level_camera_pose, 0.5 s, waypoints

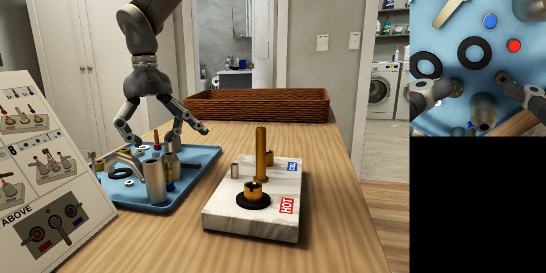R -138 202 685, 1 100 -1, 93 -1 37, 58, tips 0 -41 164, 30 125 157, 0 39 167, -30 124 157. Base. Camera 1117, -1 28 96, 100 5 0
R466550421501600499593499537058t500500500i500500500m500500500r500500500 B500500500

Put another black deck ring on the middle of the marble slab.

R462560426500600499598500522057m500499499
